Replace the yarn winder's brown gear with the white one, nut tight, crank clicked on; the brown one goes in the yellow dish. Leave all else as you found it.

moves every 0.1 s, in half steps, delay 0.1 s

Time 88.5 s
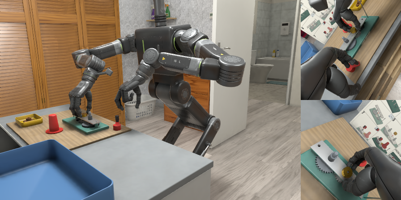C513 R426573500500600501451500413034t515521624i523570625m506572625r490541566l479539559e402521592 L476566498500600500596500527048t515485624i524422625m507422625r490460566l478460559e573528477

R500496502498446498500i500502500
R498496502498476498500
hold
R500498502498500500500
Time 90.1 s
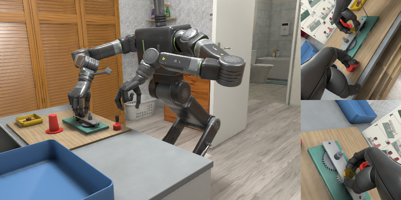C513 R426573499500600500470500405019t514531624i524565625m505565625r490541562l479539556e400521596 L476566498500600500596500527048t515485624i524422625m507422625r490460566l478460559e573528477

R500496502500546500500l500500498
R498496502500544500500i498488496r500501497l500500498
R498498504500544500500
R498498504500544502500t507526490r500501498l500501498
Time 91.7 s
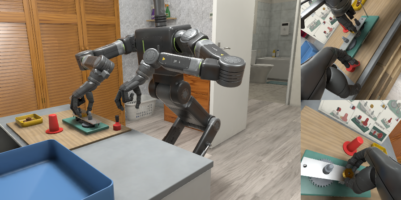C513 R426573499500600500409500459018t513531624i525564625m505564625r490543555l478542550e411523580 L476566498500600500596500527048t515485624i524422625m507422625r490460566l478460559e573529477

R500498504500516500500
R498498504500516500500e507486486
R498498504500516500500t511526490i496486495
R500498502500496500500e500506502
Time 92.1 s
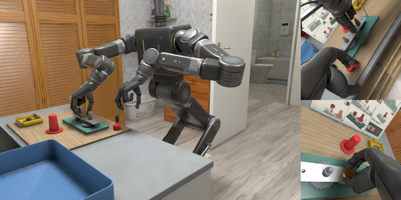C513 R426573499500600500405500468018t513531624i525564625m505564625r490543555l478542550e412520578 L476566498500600500596500527048t515485624i524422625m507422625r490460566l478460559e573529477

hold
R500498504
hold
hold
Rt505515495i498492497m500493497 Lt500497500i500501500m499501500
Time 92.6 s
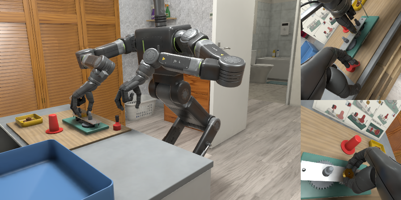C513 R426573499500600500406500465019t515530624i524564625m505564625r490543555l478542550e412520578 L476566498500600500596500527048t515485624i524422625m507422625r490460566l478460559e573529477

R500500504t500501500i500499500m500499500 Lt501488499i500506499m499505499r500500498l501500499
R500498504t500499500i500501500m500501500 Lt500496500i500502500m500502500r499500500l501500500
Rt500499500i500501500m500501500 L498498502500498500500t501487498i500507499m500506499r500499498l501500499
Rt501499500i500502500m500502500 L492498496500490500500t499505501i500498501m500499501r500500501l500501501
R500494502500498500500t501498500i500502500m500502500 L487500487500480500500m500498501
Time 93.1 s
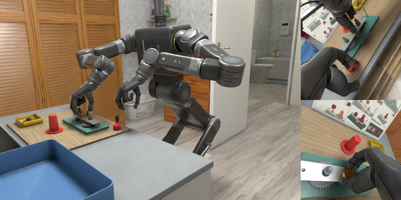C513 R426573499500600500406500465023t515528624i524567625m505566625r490543555l478542550e412521578 L476566498500600500596500528036t516477624i524426625m506426624r490460565l479460559e572529477

R500484502500490500500t500491500i500508500m500508500r500499502l500499501 L479502479500470500500l500500501
R500470502500482500500t500488500i499512500m501510500r500498506l501498505 L473504474500464500500t500503500i500499500
R500460502498472500500t500491500i500508500r500499504l500498504 L471502474498460500500
R498454502500466500500i500502500r500499507l501499506 L471502472498458500500
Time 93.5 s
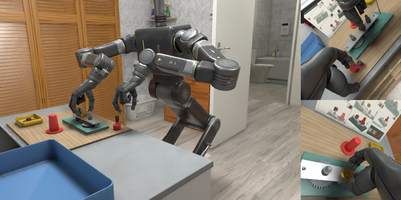C513 R426571499500600500408500460038t515521624i524575625m506573625r490542558l478541552e411519579 L472567494500600500589500545043t515482625i524424626m506424625r490460566l479461560e567532477

R482454493500466500500i500499500 L473502474498460500500
R463458480500470500500r500499505l501499504 L473504474500462500500
R434472464500482500500r500500502l500500502 L477504479500470500500
R414486453r500500501l500500501 L483502485498478500500
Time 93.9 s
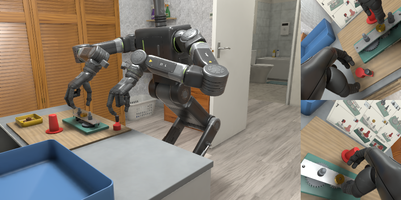C513 R423562497500600500420500440046t515516624i524577625m506577625r490540565l479539558e406513583 L466568488500600500573500568044t515483624i524424626m506424625r490460566l479461560e557537477

R405496449498498500500 L492500494498488500500
R411498451
R432508462
R459516478
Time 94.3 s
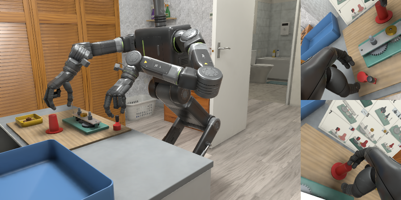C513 R405561487500600501422501437046t515516624i524577625m506577625r490540566l478539559e407511581 L464569486500600500566500575044t515483624i524424626m506424625r490460566l479461560e553538477

R480516491
hold
hold
hold
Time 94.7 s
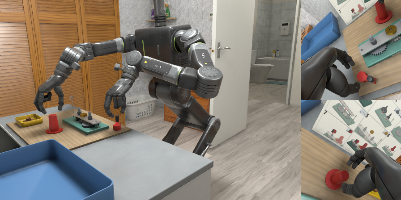C513 R399564484500600500422500437046t515516624i524577625m506577625r490540566l478539559e409512579 L464569486500600500566500575044t515483624i524424626m506424625r490460566l479461560e553538477

hold
hold
L498496502
hold
hold
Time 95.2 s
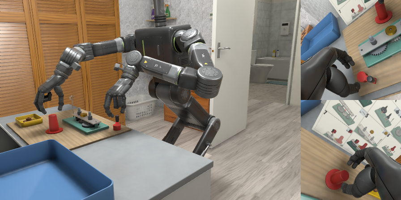C513 R399564484500600500422500437046t515516624i524577625m506577625r490540566l478539559e409512579 L464569486500600500566500575044t515483624i524424626m506424625r490460566l479461560e553538477

L500498502
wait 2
R502526502 L500516502500502500500
R502554504 L500536502500504500500
R502566504 L500554502500506500500
R500552502 L500556500e516512509
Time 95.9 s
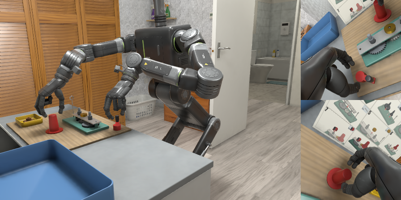C513 R399569484500600500422500437046t515516624i524577625m506577625r490540566l478539559e410515579 L464572486500600500567500574044t515483624i524424626m506424625r490460566l479461560e554540478

R500530502 L502548502500504500500
L500534502
R502498502 L500518502
hold
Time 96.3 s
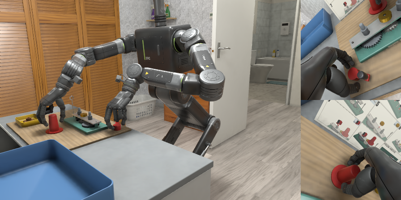C513 R399577484500600500422500437046t515516624i524577625m506577625r490540566l478539559e411518579 L464582486500600500569500572044t515483624i524424626m506424625r490460566l479461560e556542480

R500498502
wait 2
Rt500506500i500495500m500495500 Lt500494500i500506500m500506500
Rt500511500i500489500m500489500 Lt500488500i500512500m500511500
Rt500507499i500497499m500497499 Lt500488500i500513500m500512500
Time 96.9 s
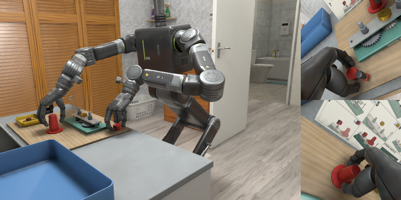C513 R399577484500600500422500437044t515517624i524576625m506576625r490540566l478539559e411518579 L464583486500600500569500572041t515481624i524425626m506425625r490460566l479461560e557542480

Rt500499500i500499500m500499500 Lt500491500i500506500m500506500
Rt500504499i500497499m500497499 Lt501496499i500504499m500502499
Rt501516497i499490499m500490498r500500498l500500498 Lt502484495i499509497m500507496r500499498l500500498
Rt502527492i498485497m499486496r500500497l501500497 Lt503473490i498514495m499513494r500500497
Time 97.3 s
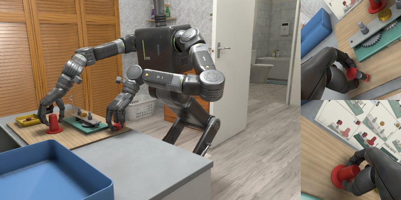C513 R399577484500600500422500437034t515523624i524571625m506571625r490540566l478539559e411518579 L464583486500600500569500572026t515474625i524434626m506433626r490460566l479461560e557542480

Rt503529490i498485496m499486495r500500497 Lt503469488i497516494m499514494r500500497l501500497
R500482504500498500500t503530490i498485496m500485495r500500497l501501497 L500486502t503469488i497517494m499515494r500500497
R500454504500492500500i498484496r500500497e492486506 L500466502r500500497l501499498
R506422508500484500500r500500497l500500498 L500442502r500500497l500500498
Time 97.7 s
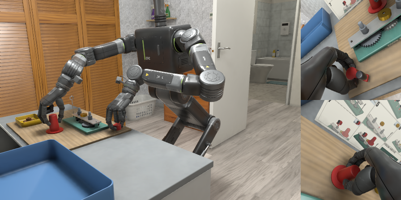C513 R399576484500600500422500437027t515526624i523568625m506568625r490540562l479540556e411518579 L464583486500600500569500572023t514472624i524435625m506434625r490460563l479461557e557542480

R515404519500476500500t502527491i498486496m499487495r500500497l500500498 L500426504r500500497l500500498
R530410538500470500500t502522493i499488497m499489496l500500498 L500428504
R553436563500466500500t502518495i499490497m500491497r500501497l500501498 L500440504r500499497l500499498
R568464580500466498500t501515496i499492498m500492497l500501498 L500462502
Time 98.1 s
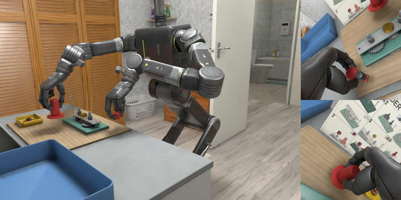C513 R401561486500600500431500428027t515526624i524568626m506568625r490540559l479540553e405511585 L464572486500600500569500572023t514472624i524435625m505434625r490460560l479460554e554538478

R575478586500466498500t501513497i499493498m500493498 L500480502
R566492576502470498500t501512497m500494498r500501499l500501499 Lr499499499l500499498
R547510553502480498500t501514497
R526518532502488498500t501516496i498492498m500492497r499502499
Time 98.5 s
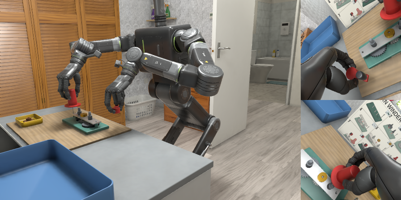C513 R416554503500600499451499413028t515525624i524568625m506568625r490541557l478541551e397509598 L464565486500600500569500572023t514472624i524435625m505434625r490459557l478459552e553536477

R511512515t502518495i498491498 Lr500499499
Rt502519495m500491497
R502498502
Rt502520494i499490497
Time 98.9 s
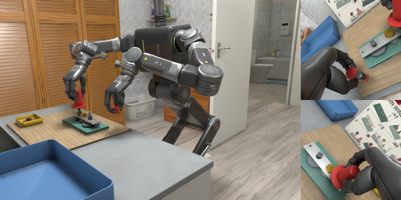C513 R420557506500600500456500410028t515525624i524568626m506567625r490543556l478542551e396510601 L464565486500600500569500572023t514472624i524435625m505434625r490458556l478459551e553536477

hold
Rt501519495
R500500502
R498504502498500502500
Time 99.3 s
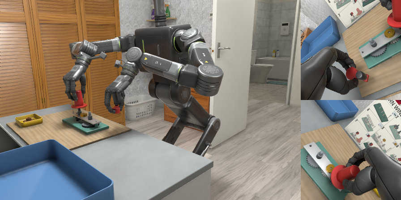C513 R420557506500600500456500410028t515525624i524568625m507568625r490543556l478542551e396510601 L464565486500600500569500572023t514472624i524435625m505434625r490458556l478459551e553536477

R498508500
R500510502
R502510502
R500510502
